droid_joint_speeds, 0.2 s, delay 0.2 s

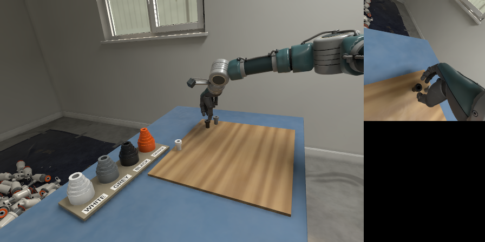R joints 78 84 -89 70 59 -58 62, 474 -693 70, 0 0 -100, 44 -90 0, 34, tips 15 22 124, 24 71 125, 6 71 125, -10 40 66, -21 39 60. Torso joints 635. Base. Camera 376 124 406, 23 -89 -40, -97 -22 -9

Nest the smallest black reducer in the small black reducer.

[-0.08, -0.03, -0.04, -0.04, 0.00, 0.10, 0.06, 0.65, 0.000, 0.000, 0.000, 0.000, 0.000, 0.000, 0.000, 0.000, 0.000, 0.000, 0.000, 0.000, 0.000, 0.000, 0.000, 0.000, 0.000, 0.000, 0.00]
